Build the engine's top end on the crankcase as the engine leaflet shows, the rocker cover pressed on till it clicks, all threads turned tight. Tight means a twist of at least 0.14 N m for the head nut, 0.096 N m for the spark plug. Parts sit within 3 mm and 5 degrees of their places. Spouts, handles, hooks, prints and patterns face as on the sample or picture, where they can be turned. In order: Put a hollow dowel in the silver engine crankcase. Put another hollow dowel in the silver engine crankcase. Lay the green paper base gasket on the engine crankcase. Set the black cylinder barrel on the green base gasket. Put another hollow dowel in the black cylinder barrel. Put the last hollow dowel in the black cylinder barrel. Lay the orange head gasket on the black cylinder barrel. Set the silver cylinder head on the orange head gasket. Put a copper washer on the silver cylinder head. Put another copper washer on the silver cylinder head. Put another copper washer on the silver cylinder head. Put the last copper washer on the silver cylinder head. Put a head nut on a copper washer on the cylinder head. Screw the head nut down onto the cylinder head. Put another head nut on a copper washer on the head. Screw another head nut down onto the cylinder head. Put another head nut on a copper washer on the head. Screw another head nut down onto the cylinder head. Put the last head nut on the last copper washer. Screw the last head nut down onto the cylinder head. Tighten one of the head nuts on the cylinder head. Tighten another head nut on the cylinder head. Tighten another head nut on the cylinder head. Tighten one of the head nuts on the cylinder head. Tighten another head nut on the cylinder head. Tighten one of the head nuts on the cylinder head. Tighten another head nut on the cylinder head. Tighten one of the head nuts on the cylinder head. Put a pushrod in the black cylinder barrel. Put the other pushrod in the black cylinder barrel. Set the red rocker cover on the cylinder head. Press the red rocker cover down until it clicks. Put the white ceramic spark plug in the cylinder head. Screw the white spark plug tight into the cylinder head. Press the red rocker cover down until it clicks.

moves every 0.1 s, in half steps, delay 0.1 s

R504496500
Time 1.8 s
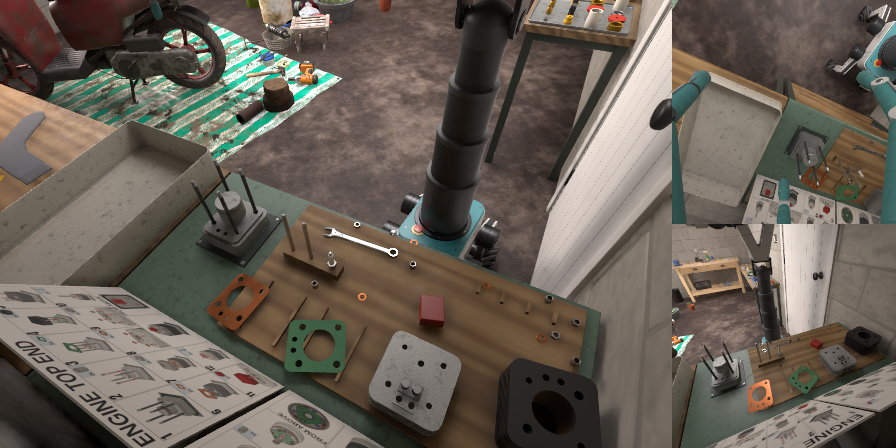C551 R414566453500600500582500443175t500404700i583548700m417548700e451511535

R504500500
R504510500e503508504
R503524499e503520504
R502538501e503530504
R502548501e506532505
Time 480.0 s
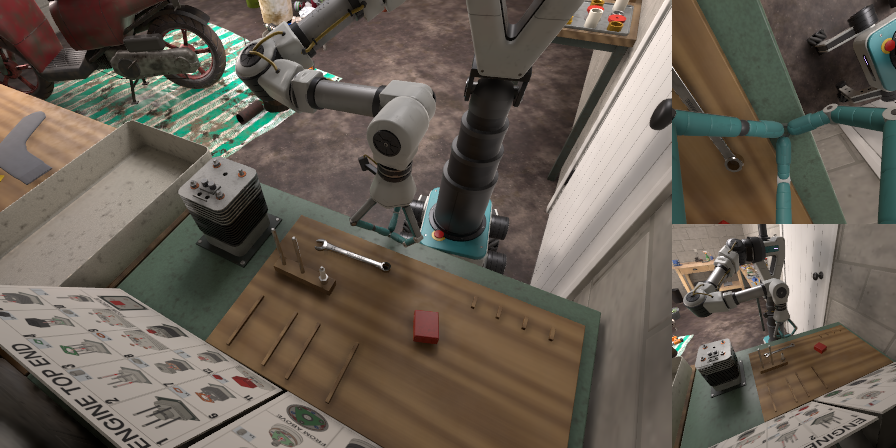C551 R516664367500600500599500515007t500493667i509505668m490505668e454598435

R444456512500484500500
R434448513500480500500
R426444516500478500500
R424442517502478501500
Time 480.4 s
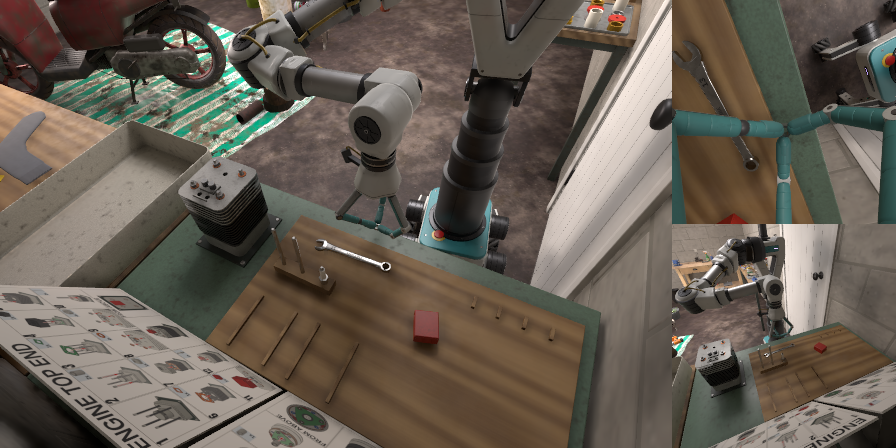C551 R508658369500600500597500523007t500493667i509505668m490505668e450593440

R424440517502478501500
R424442517502478501500
R425440515500476500500
R424440517500476500500
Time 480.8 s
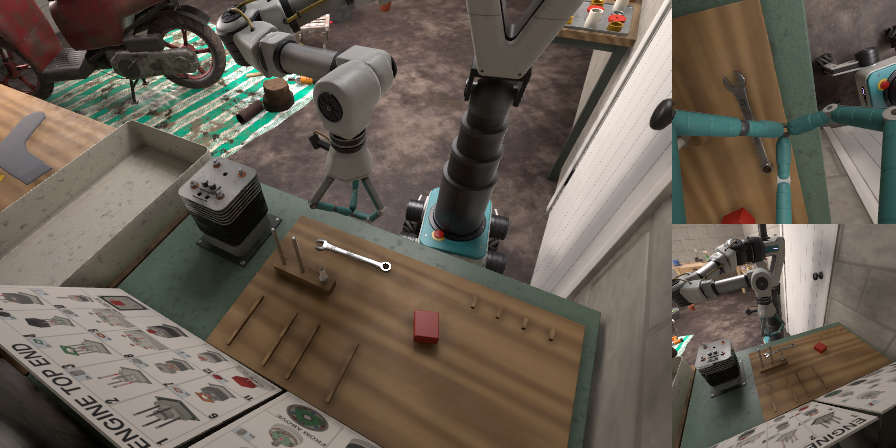C551 R495649371500600500594500535007t500493667i509505668m490505668e446584448

R424440517499478502500
R424440517501478503500
R425442515501478503500
R425440515502478501500
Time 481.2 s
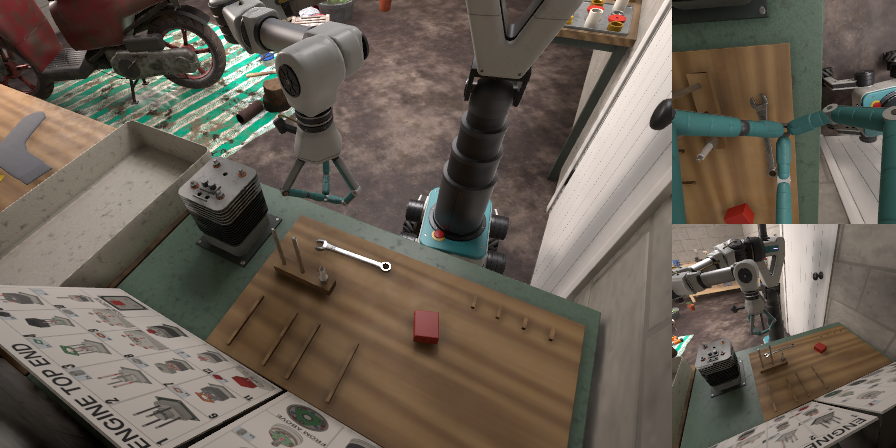C551 R482640374500600500588500547007t500493667i509505668m490505668e443577456

R425440515500478500500
R424440517500476500500
R424440517500476500500
R425440515500478500500m505497497
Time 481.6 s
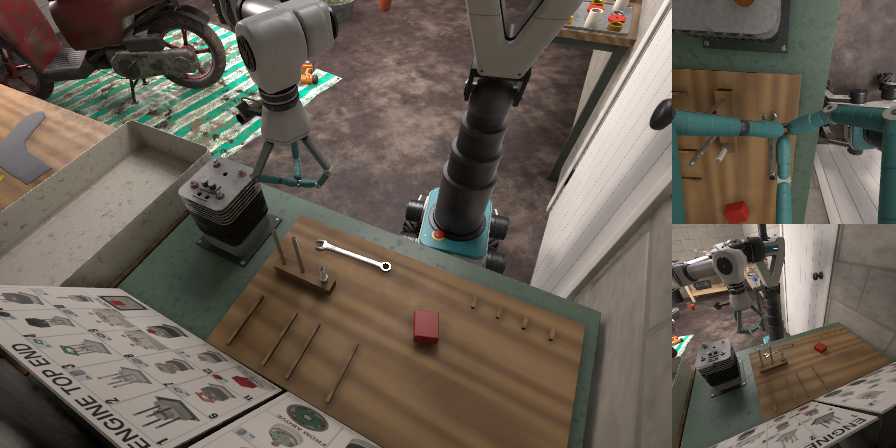C551 R469631376500600500581500558007t500493667i509505668m490505668e442571462

R425440515502478501500
R425440515501478503500
R424440517501478503500
R425444517499478502500
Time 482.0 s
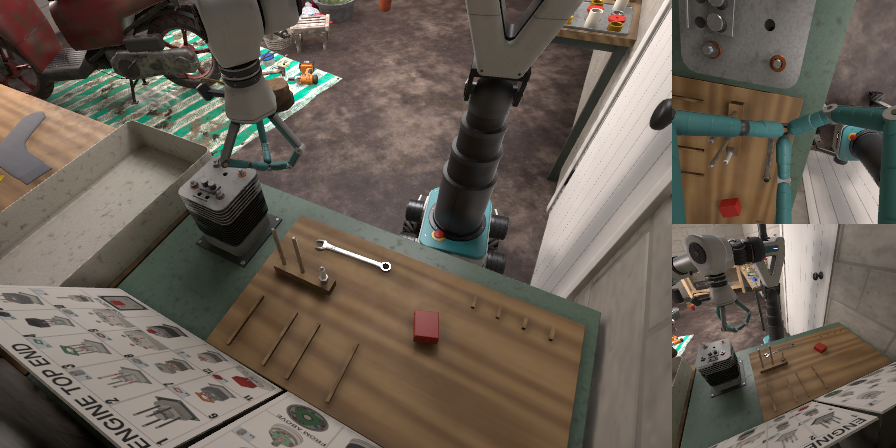C551 R457621378500600500573500568007t500493667i509505668m490505668e441567467

R436464514500480500500
R448490513500484500500
R467510507
R484518505499494502500
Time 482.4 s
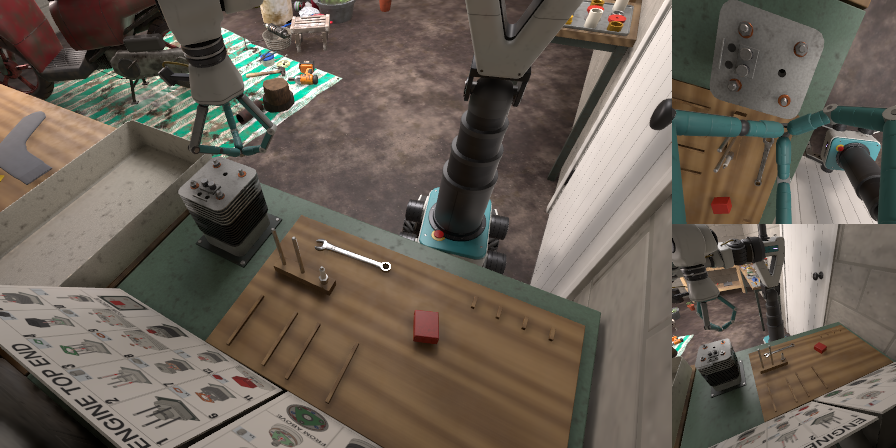C551 R445615381500600500565500576007t500493667i509505668m490505668e441564470

R496516503
hold
hold
hold
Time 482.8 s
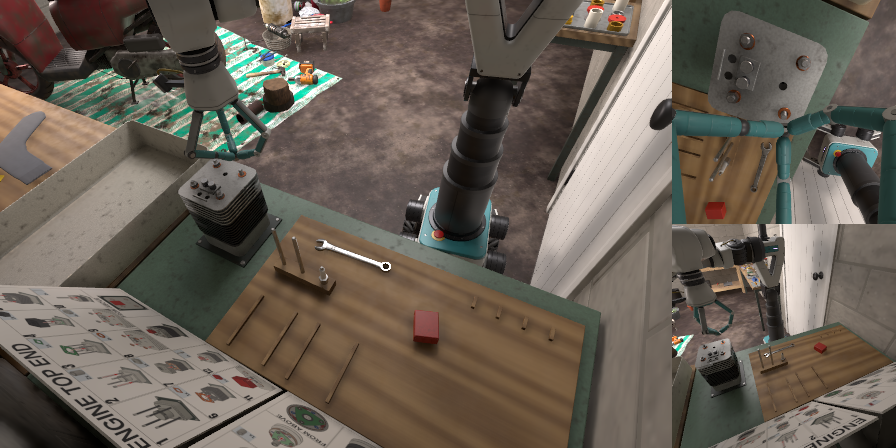C551 R443618381499600500563500578007t500493667i509505668m490505668e442564471

hold
R502502501
R502510501
R502520501
R502528501503500499500
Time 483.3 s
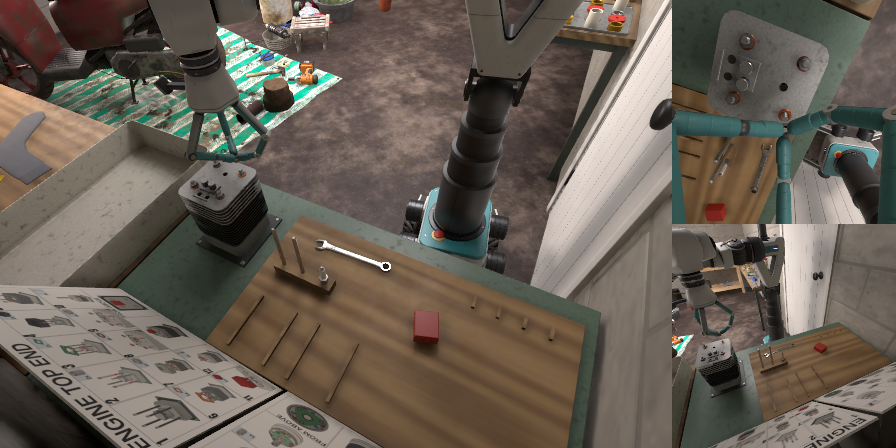C551 R443619381499600500563501578007t500493667i509505668m490505668e442565471

R504528502
R504522500
R503514499
hold
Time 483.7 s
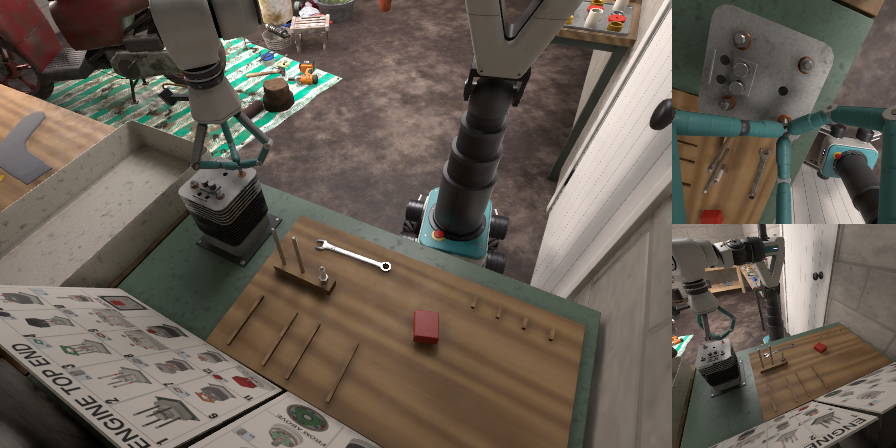C551 R443624381500600501563499578007t500493667i509505668m490505668e442565471

R503504499
hold
R504500502
R505500503
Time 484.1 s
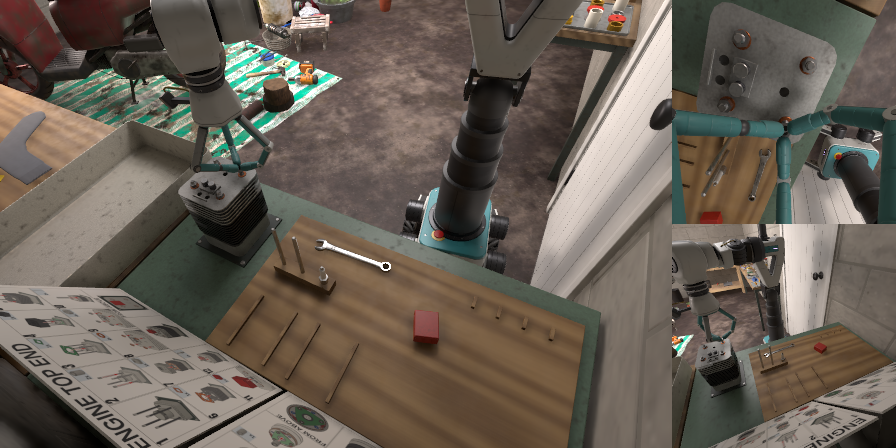C551 R443625381500600501563499578007t500493667i509505668m490505668e442566471

R503500504
hold
R502500501
hold
R502502501498500499500
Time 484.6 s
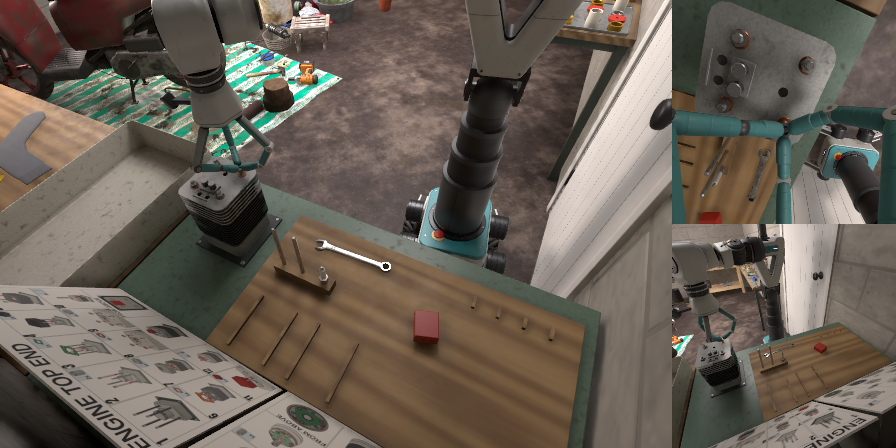C551 R443625381500600501563499578007t500493667i509505668m490505668e442566471

R504502502t500502499i496498498m503497498
R504502502t500501500i499499500m501499500
Rt500499500i501500500m499500500
Ri501501500m499501500
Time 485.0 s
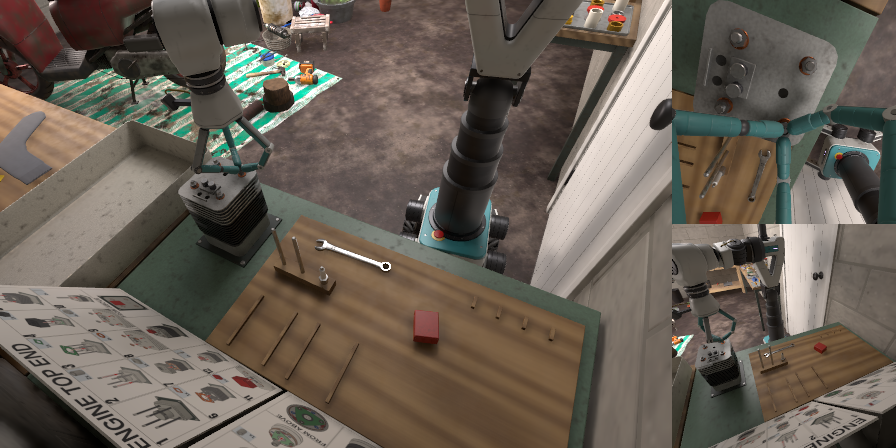C551 R443626381500600501563500578007t500493667i509505668m490505668e442566472

Rt500498500i502501500m498502500
Rt500494500i504502500m496503500
Rt500493500m497502500
hold
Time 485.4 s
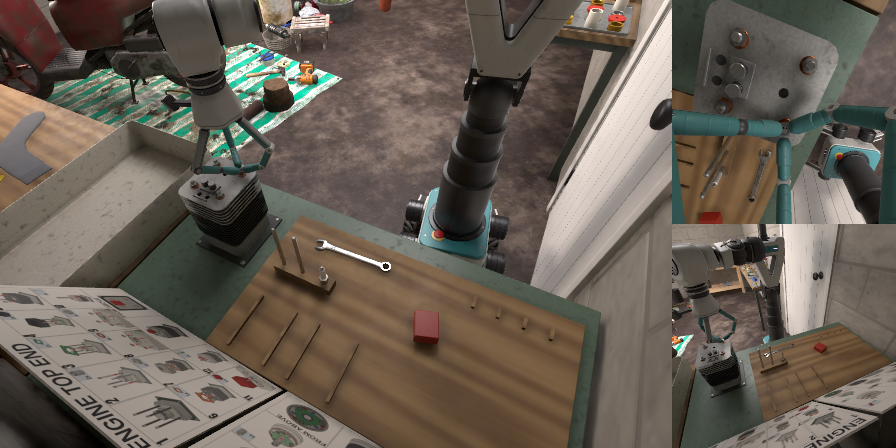C551 R443626381500600500563500578012t500490667i512506668m488507668e442566472

hold
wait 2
R504502502
R504508502
Rm501500499
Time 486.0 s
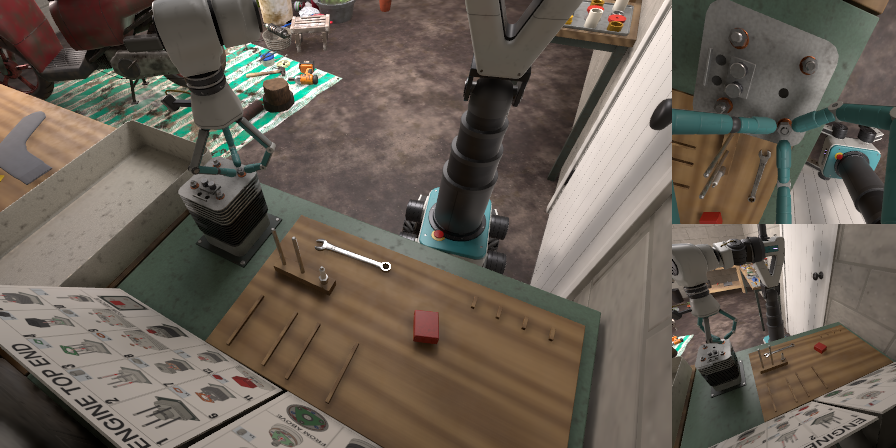C551 R443626381500600500563500578019t500485667i514507668m486508668e442566472

hold
hold
hold
Rt500502500i497499499m502499500
Rt500505500i495498499m504498500
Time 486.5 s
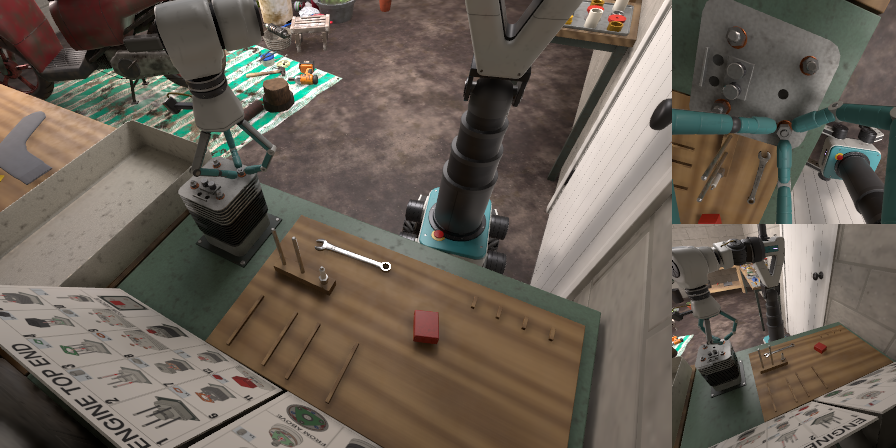C551 R443628381500600500563500578018t500485667i514507668m487508667e442566472

R504498502m504498500
Rt500505500i496498500m504498500
Rt500502499i498498499m502499499
Rt500506496i493496496m507496496
Rt500509493i489494492m510494493
Rt500507495i491495494m508495495
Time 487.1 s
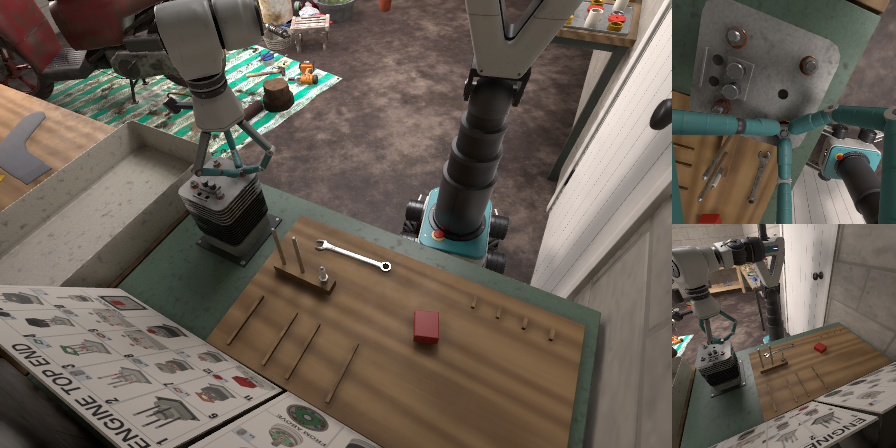C551 R443628381500600500563500578009t500489667i510505667m491506667e442566472

R504498502499508502500t500505497i492495495
R504498502499546502500i491495495m508495495
R504500502500588500500i490494494m509495494e500494504
R502500501500622500500t500504499i489494493m510495494
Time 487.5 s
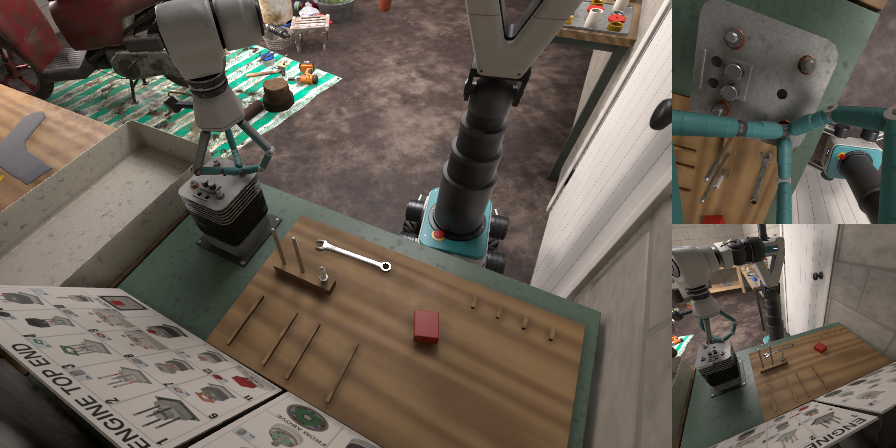C551 R443628381500600500568500574007t500492664i509505667m491505667e442566473

R502500501500638500500t500505498m511494493
R502500501500644500500i488494492m512494492
R502500501500646500500t500506498i487494492
R502500501500646500500
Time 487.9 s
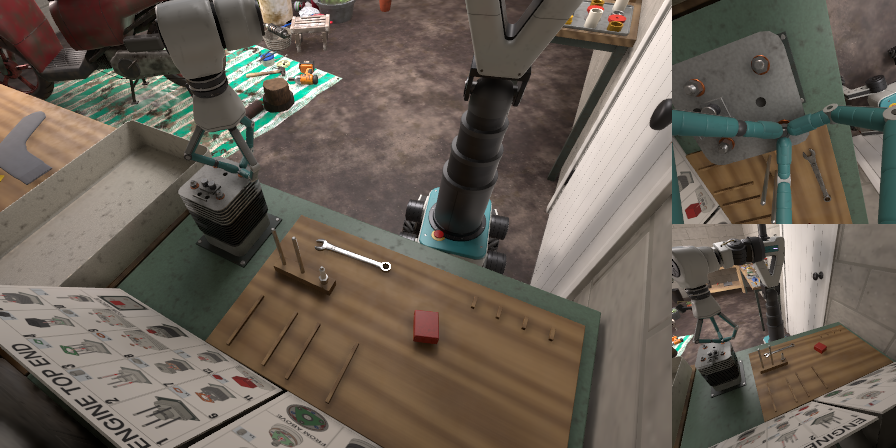C551 R443628381500600500599500512007t500492664i509505667m491505667e442565473

R502500501500646500500
R504500502500646500500
R504498502498646499500
R504498502498646499500
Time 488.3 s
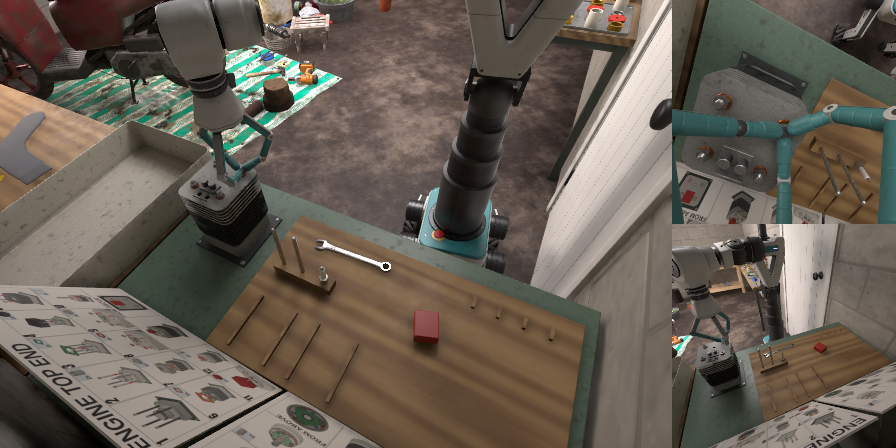C551 R443628381500600500577500436007t500492664i509505667m491505667e442566472

R504498502500646500500t500505499i487494491m513494492e500496504
R504498502500646500500
R504498502500646500500
R504500502500646500500
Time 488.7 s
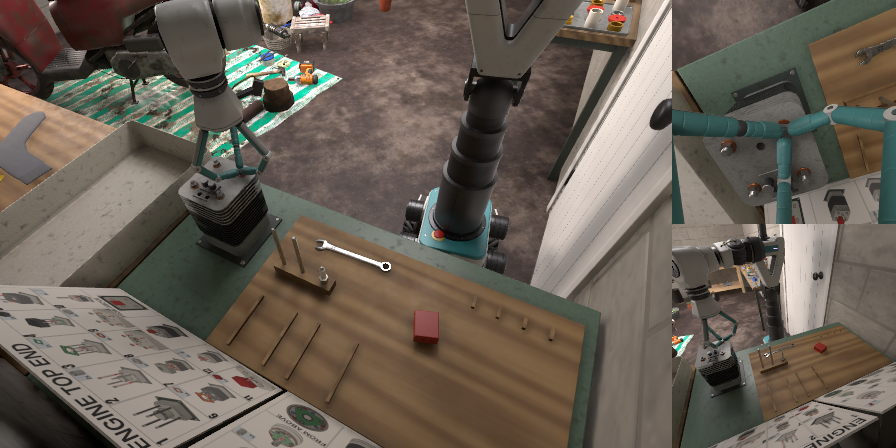C551 R443628381500600500507500400007t500492665i509506667m491506667e442565473

R502500501500644500500
R502500501500644500500
R502498501499644502500t500504500i486493491m513494491
R502498501499646502500
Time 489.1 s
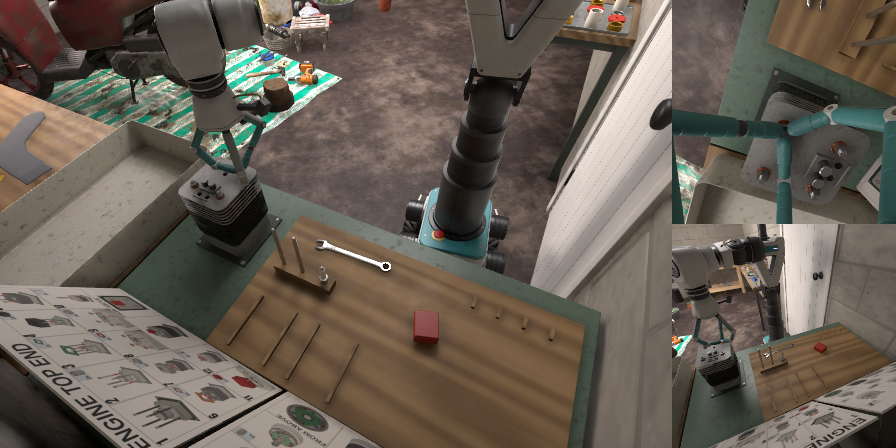C551 R443628381500600501432501426007t500492665i509506667m491506667e442566472

R504500502499646502500e500494504
R504500502500646500500
R504500502500646500500
R504500502500644500500
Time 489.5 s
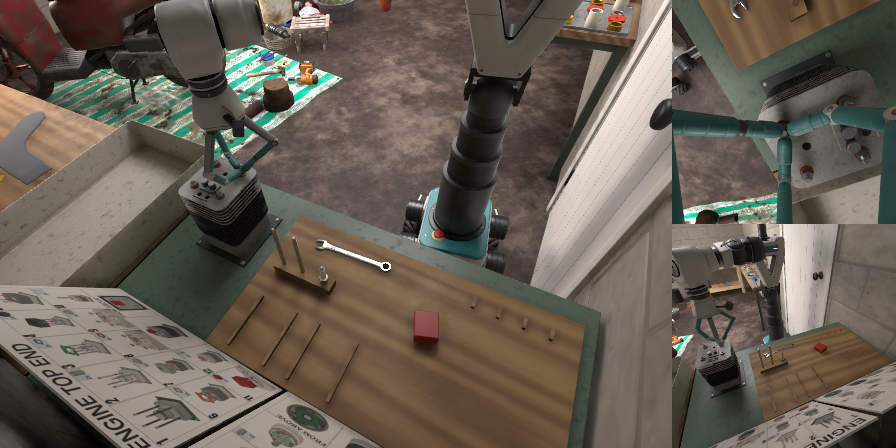C551 R443628381500600500400500498007t500492666i509506667m491506667e442565472

R504500502499638502500
R504500502499600502500
Rt500503499i489495493m510495493
Rt500501500i496498498m504498498
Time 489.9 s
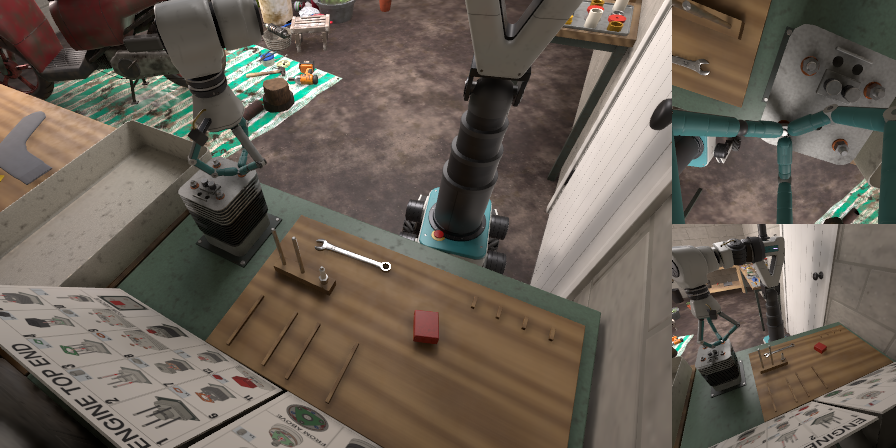C551 R443628381500600500426500567007t500492666i509506667m491506667e442565473

R502500501500504500500t500499500i501500500m499500500
R502500501500498500500t500498500i501501500m499501500
R503500499500490500500t500498500i502501500m498501500
R504500500500452500500t500497500i502502500m497502500
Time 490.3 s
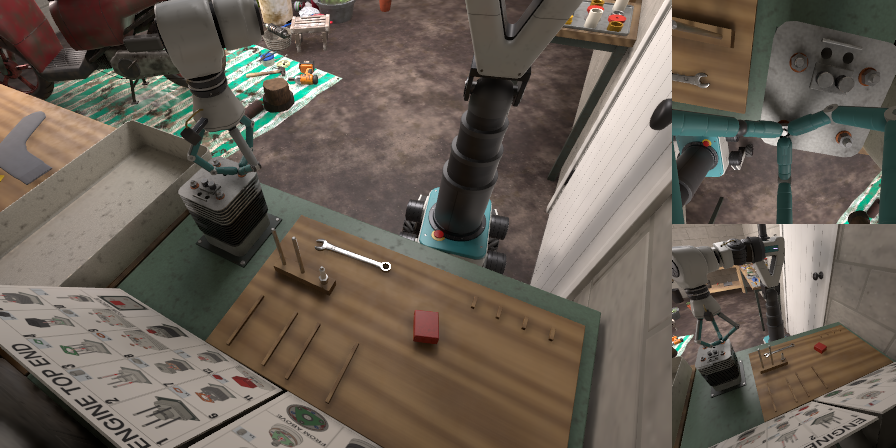C551 R443628381500600500432500574008t500491665i510506667m491506666e442565473

R504498500500408500500t500496501i503502500
R502498501499374502500i502501500
R502496501499358502500
R502496501500354500500t500499501m499500501
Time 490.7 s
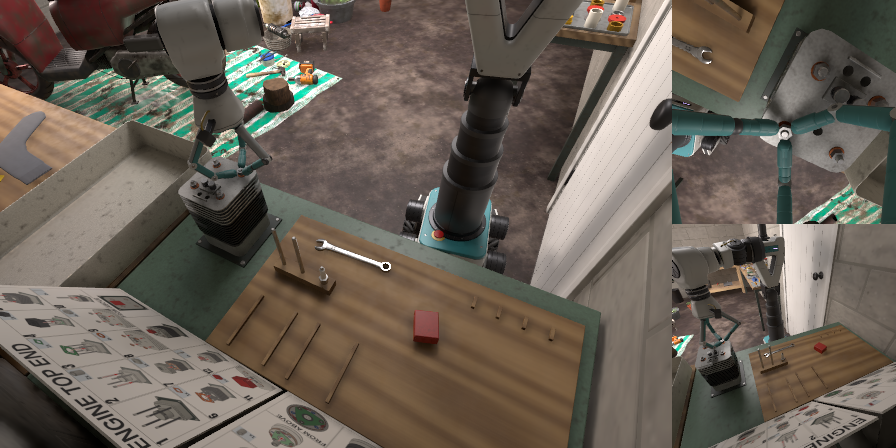C551 R443628381500600500409500542015t500487666i512508667m488508666e442566473

R502498501500352500500t500498501
R502498501500352500500e499492502
R504498502500352500500t500499501
R504496502500352500500
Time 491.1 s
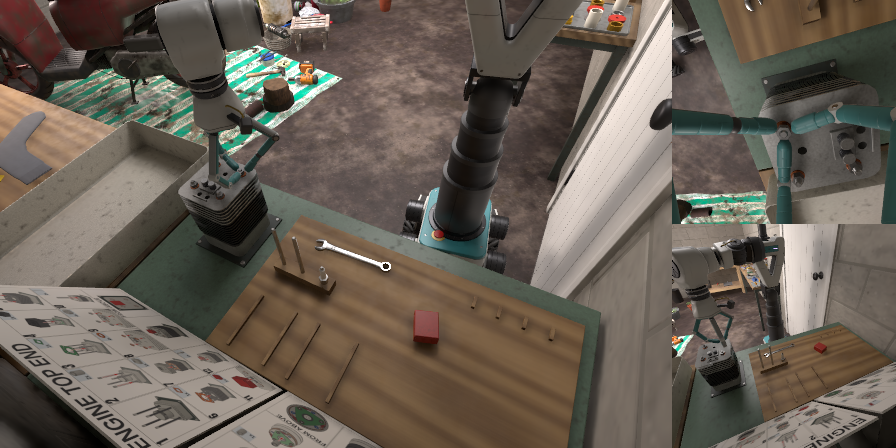C551 R443628381500600500407500462017t500485667i513508667m487508667e442566473

R504496502500352500500i501500501
R502496501500352500500
R502496501500350500500
R502498501500350500500
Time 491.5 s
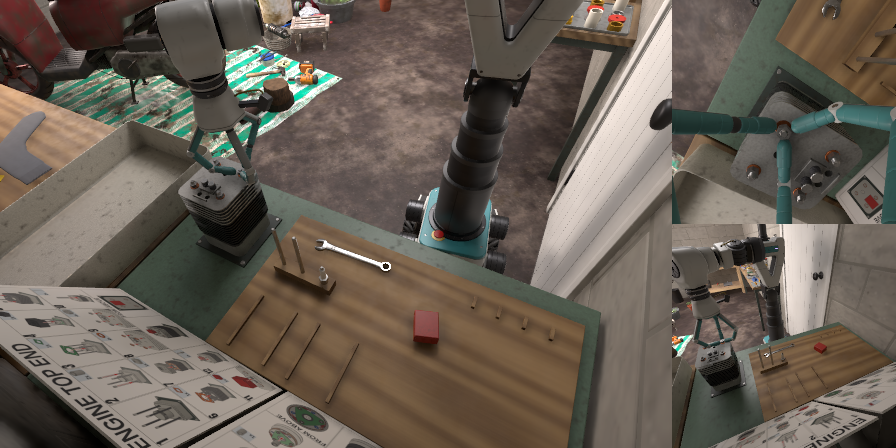C551 R443628381500600500465500406018t500485667i513508667m487508667e442565473

R504498502499352502500
R504498502499352502500
R504498500500352500500
R503496499500352500500
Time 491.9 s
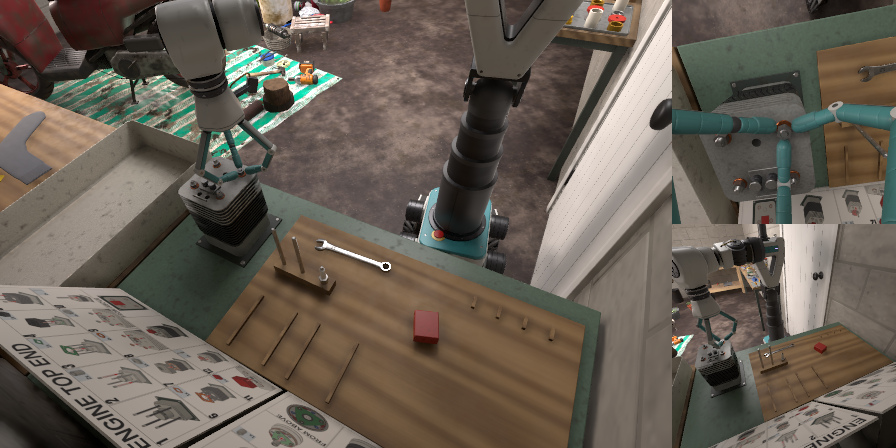C551 R443628381500600500546500411018t500485667i514508668m487508667e442565473

R502498501500352500500
R502498501499352502500
R504498502499350502500e500492504
R504496502499350502500
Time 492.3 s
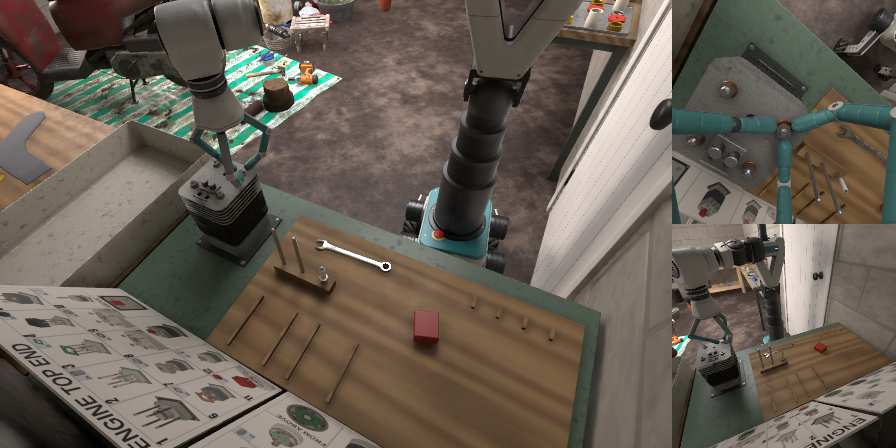C551 R443628381500600500596500474018t500485667i514508668m487508667e442566473

R504496502500352500500
R504496502500352500500
R502498501500352500500
R502498501499352502500
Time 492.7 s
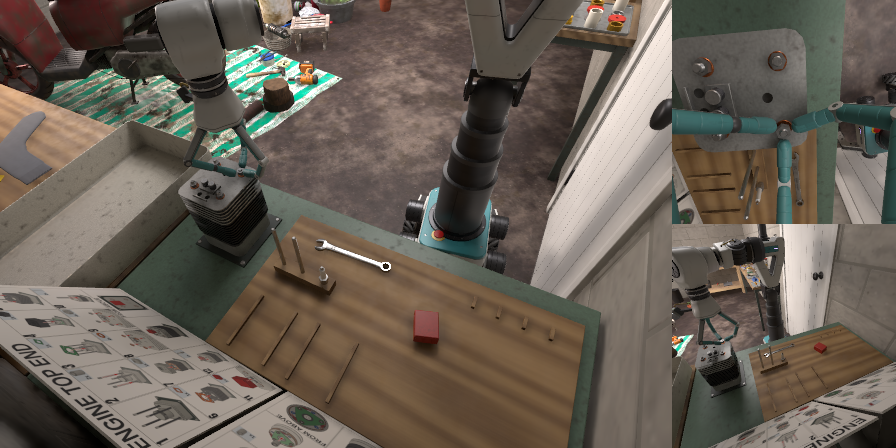C551 R443628381500600500584500554018t500485667i514508668m487508667e442565473

R502498501499358502500
R504496502499396502500
hold
hold
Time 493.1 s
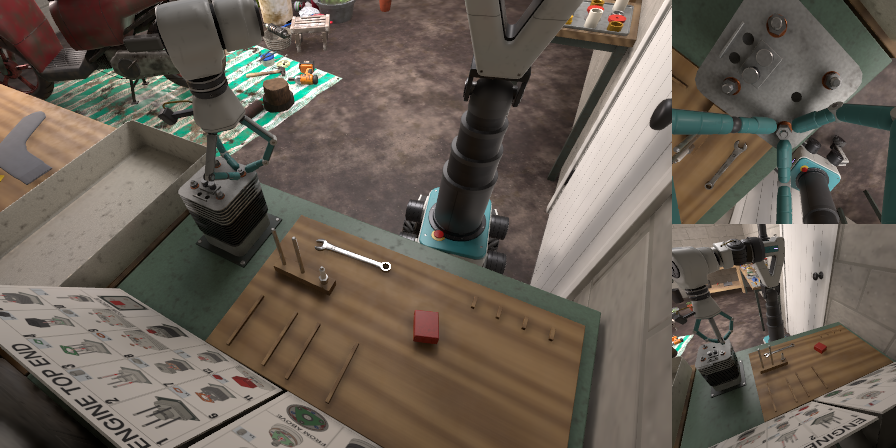C551 R443628381500600500523500597018t500485667i514508668m487508667e442565473

hold
hold
hold
R502498501t500505500i495498500m504497500
hold
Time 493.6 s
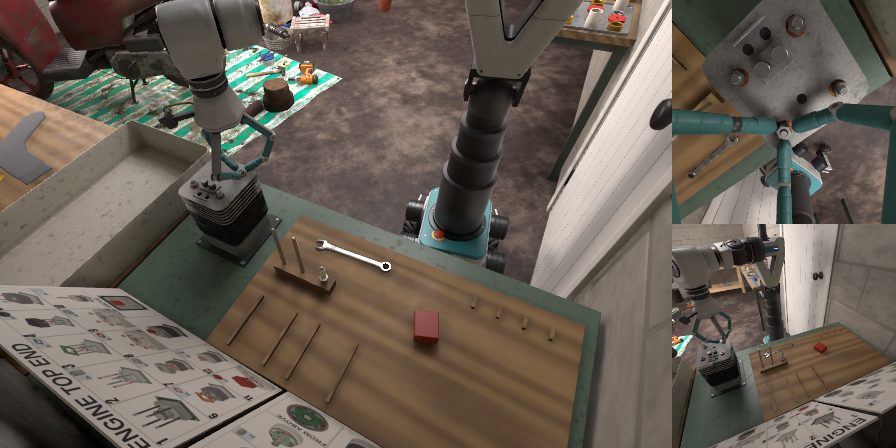C551 R443628381500600500513500599018t500485667i514508668m487508667e442565473

R502500501t500505500i495498500m504497500
Rt500502498i498499498m502499498
Rt500506495i494496495m507496495
Rt500510493i489493492m512494492
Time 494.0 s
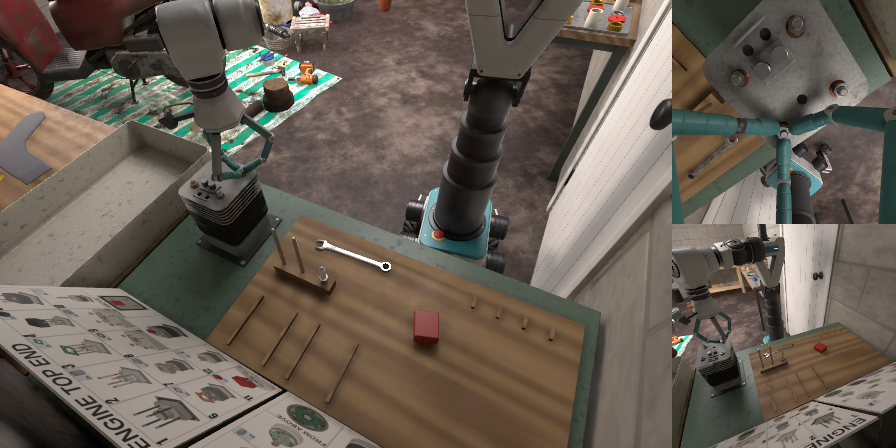C551 R443628381500600500514500599010t500489667i510506667m490506667e442565473

R504498502500524500500t500510494i489493493m512493493
R504496502500568500500m512493493
R504498502500610500500t500505499i488494493
R504498502500634500500t500506498m512492492
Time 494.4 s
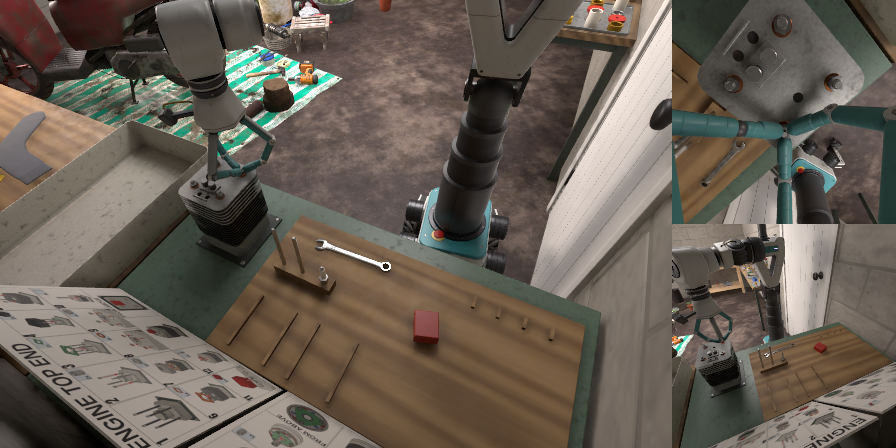C551 R443628381500600500533500594007t500492664i509505667m491506667e442565473

R504498502500644500500
R504500502500648500500
R502500501500648500500e500496500
R502500501500650500500
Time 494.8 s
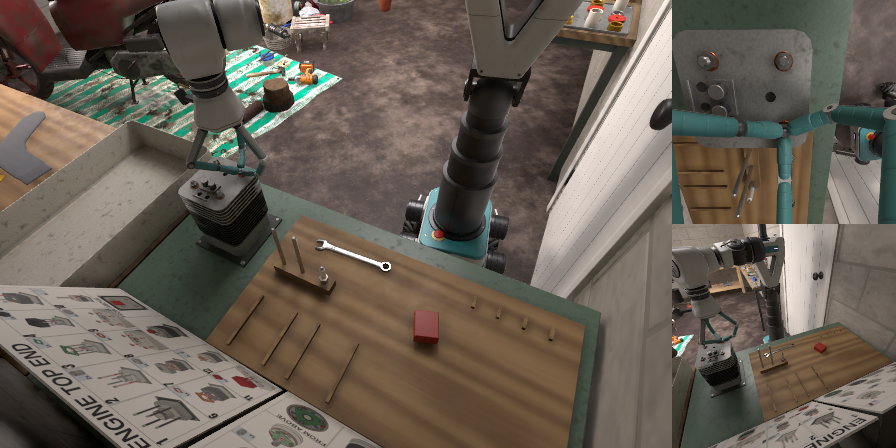C551 R443628381500600500591500542007t500492664i509505667m491506667e442566473

R502498501500650500500
R504498502500650500500t500505498i487495492
R502498501500648500500
R502498501498648499500
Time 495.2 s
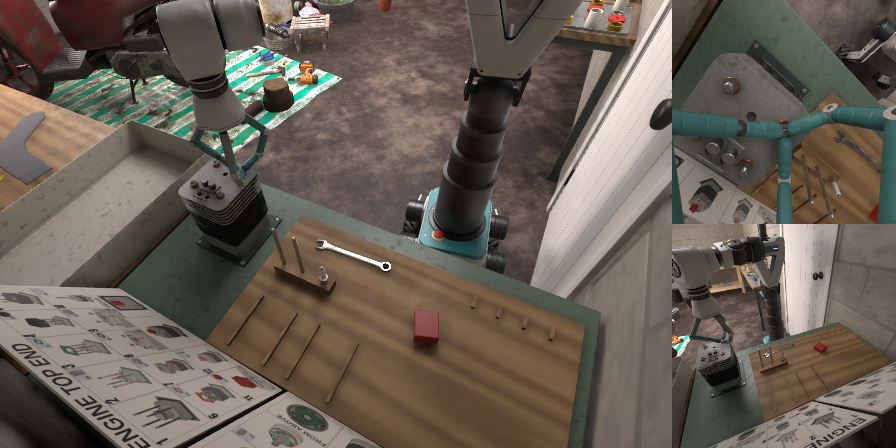C551 R443628381499600500592501461007t500492664i509505667m491506667e442565473

R502498501498648499500
R502498501498650499500
R502498501500650500500t500505499m513492491
R502498501500650500500
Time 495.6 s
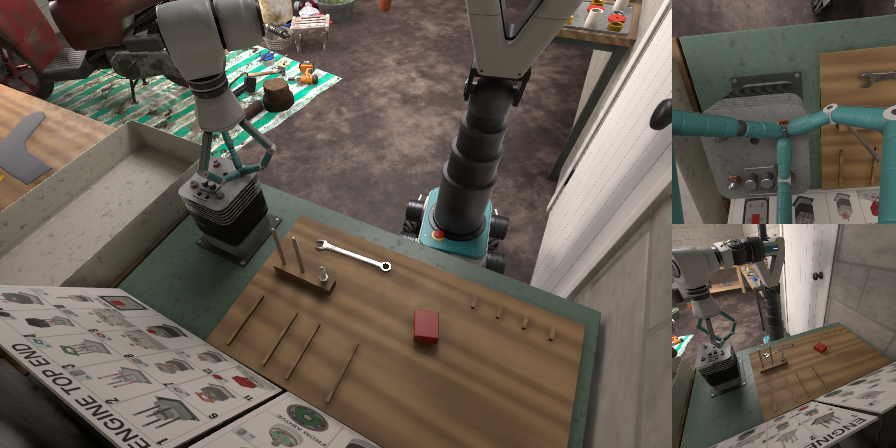C551 R443628381500600500534500406007t500492664i509505667m491506667e442566473

R504498502500648500500e499492502
R504500502498648499500
R504500502498648499500
R504500502498648499500
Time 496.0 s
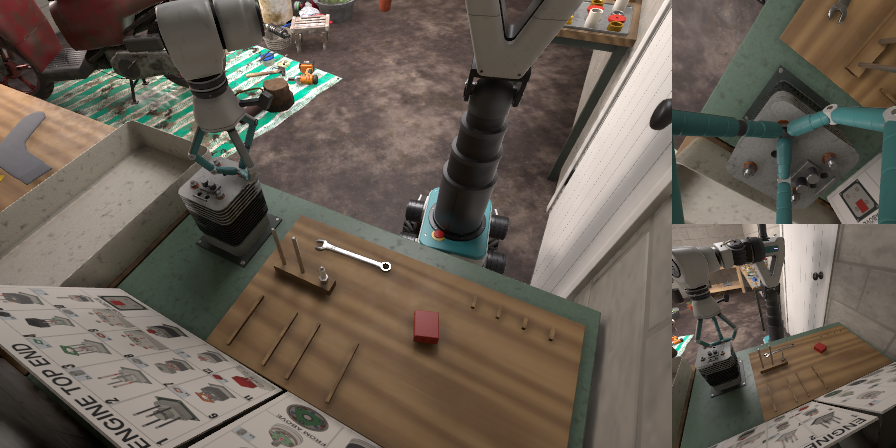C551 R443628381500600500453500412007t500492665i509505667m491506667e442565473

R504500502500650500500
R504500502500650500500
R504500502500650500500t500504499i486495491m513492490
R504500502500648500500
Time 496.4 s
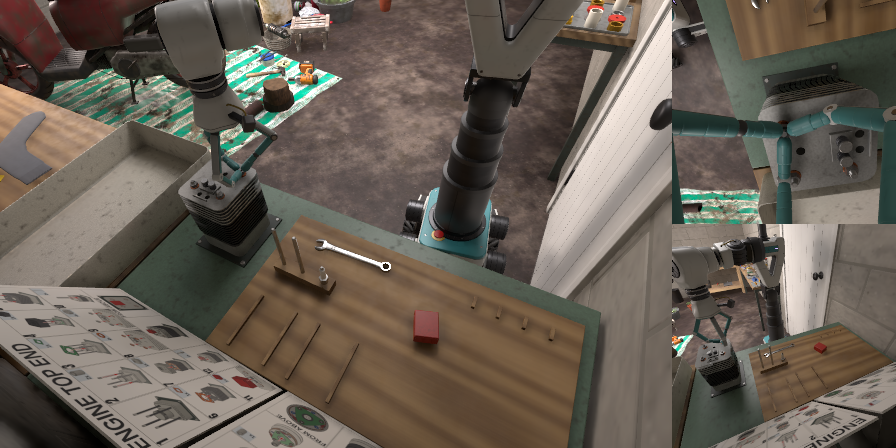C551 R443628381500600500403500475007t500492665i509505667m491506667e442565473

R504500502500648500500
R504500502500648500500
R504500502500624500500
R504498502499580502500
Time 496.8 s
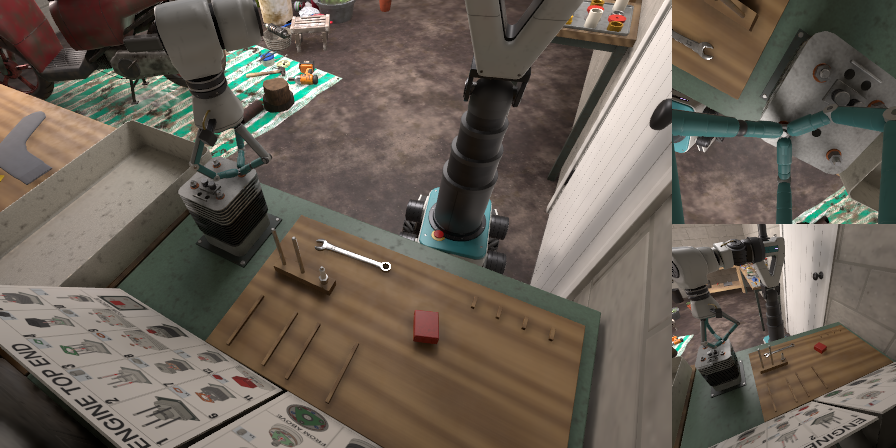C551 R443628381500600500416500554007t500492665i509505666m491506667e442565473

Rt500502500i493498496m507496495
R504500500500510500500t500500499i500500501m500500501
R504500500500474500500t500499499i501500500m499501500
R504500500500428500500t500498499i502501500m498501500
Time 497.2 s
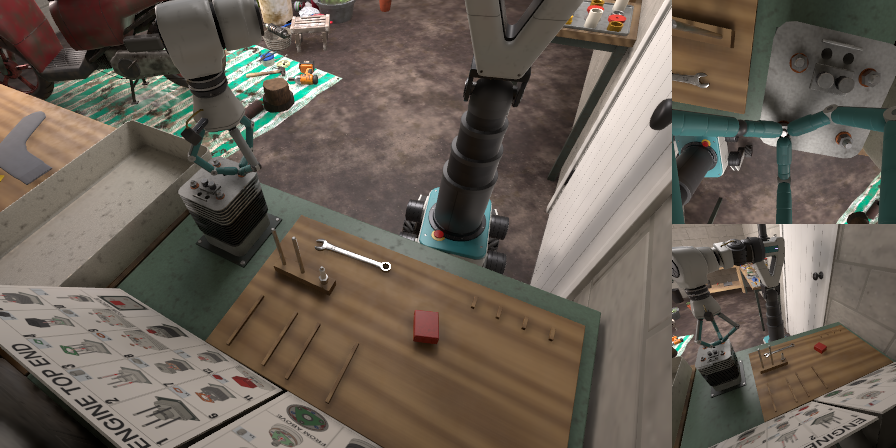C551 R443628381500600500432500573007t500491665i509506667m491505666e442565473

R504500500500388500500t500497500i502501500m497502500
R502498501500364500500t500497501i503501500
R502496501499356502500i502501500
R502498501499352502500t500498501m499501500e500492504
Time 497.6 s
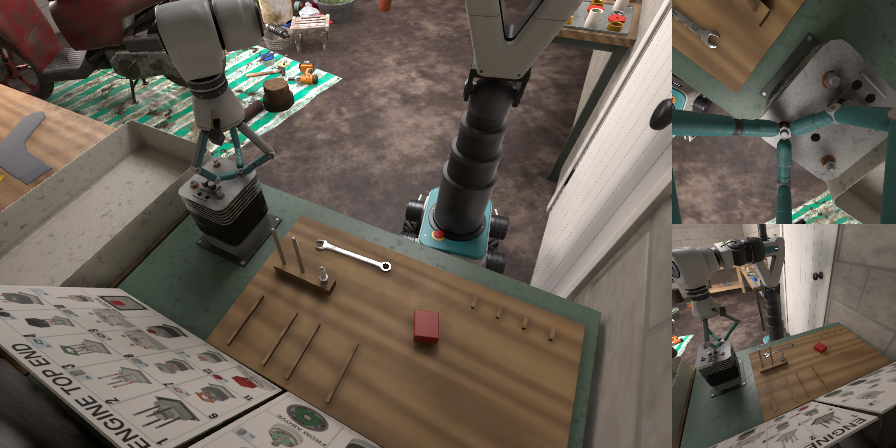C551 R443628381500600500402500522014t500488665i512507667m488507667e442566473

R502496501499352502500
R504496502500352500500t500499501
R504496502502352501500t500499501
R504498502502352501500i500500501m500500501
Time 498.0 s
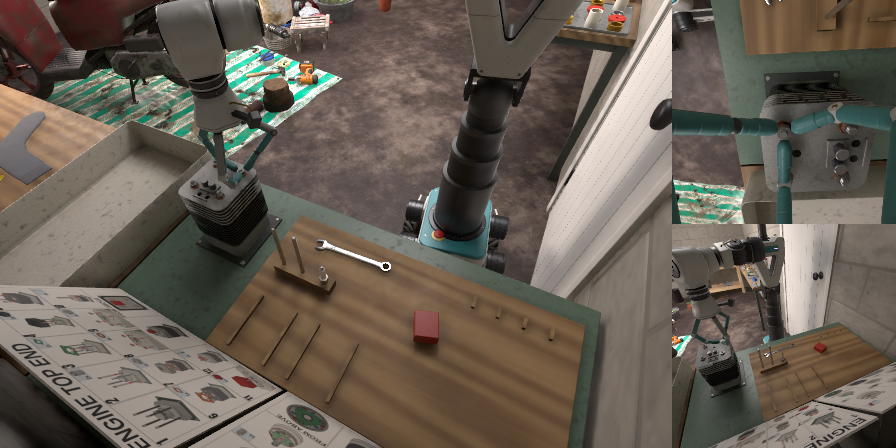C551 R443628381500600500418500443016t500486666i513508667m487508667e442565473

R502498501500352500500t500499501
R502498501500352500500t500499501
R502496501500352500500t500499501
R504496502500350500500
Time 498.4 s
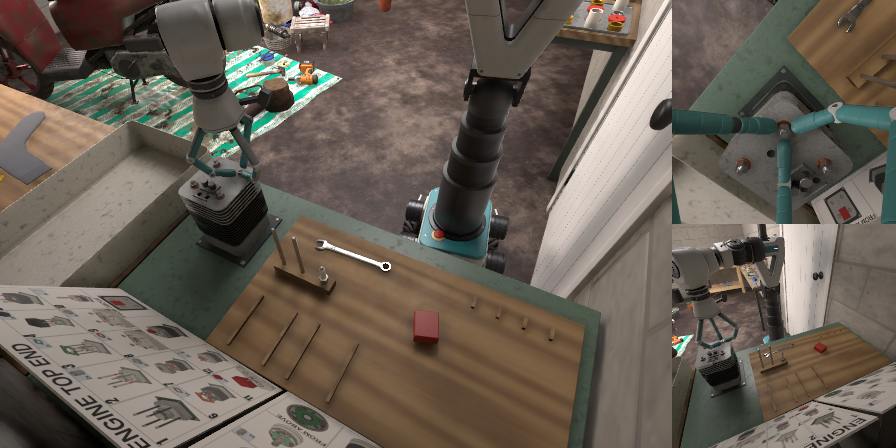C551 R443628381500600500486500401017t500485667i513508668m487508668e442565473

R504498500500350500500i501500500
R504500500500350500500m500501500
R503498499500352500500
R502496501499352502500
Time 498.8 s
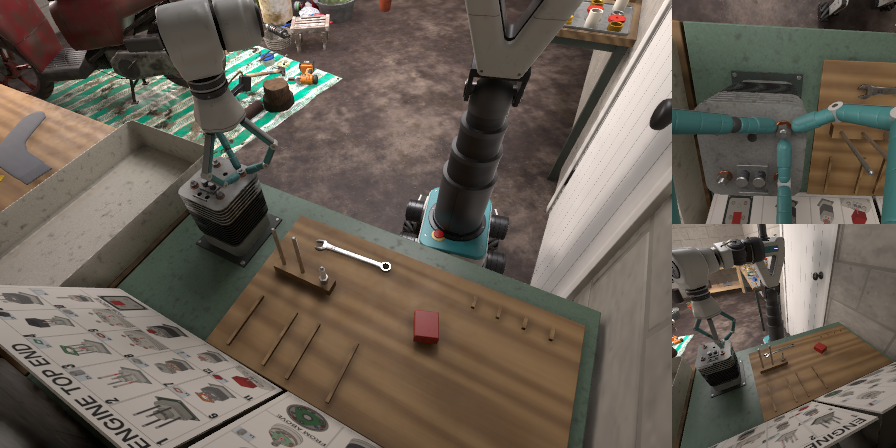C551 R443628381500600500564500423018t500485668i514508668m487508668e442566473

R504496502499352502500e500494504
R504496502499352502500
R504496502500352500500
R504498502502352501500
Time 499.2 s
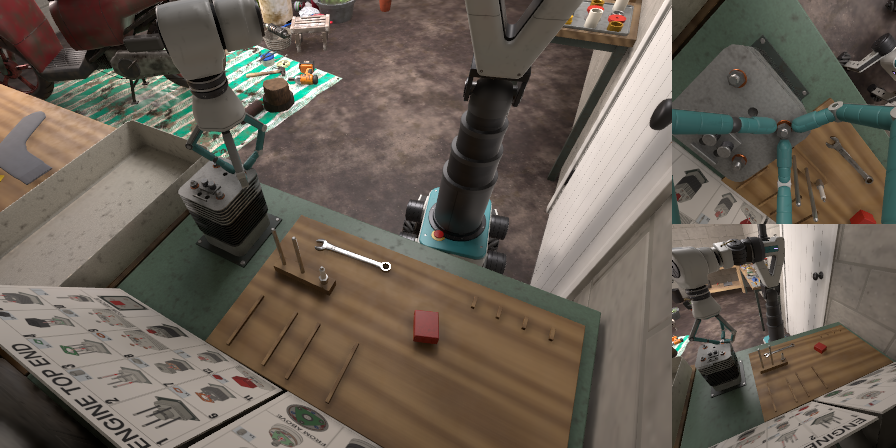C551 R443628381500600500600500495018t500485668i514508668m487508668e442565473

R502498501500352500500
R502498501500350500500
R502498501500350500500
R504498502499352502500
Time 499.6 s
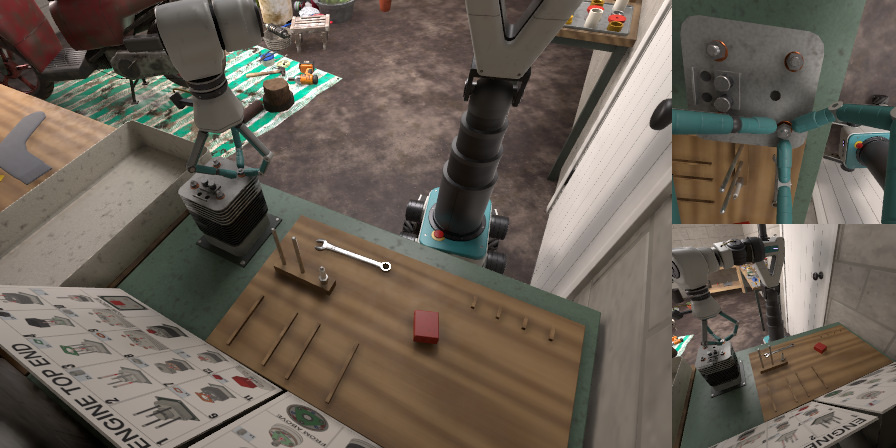C551 R443628381500600500571500570018t500485668i514508668m487508668e442565473

R504496502499376502500
R504496502500420500500
R502496501500462500500
hold
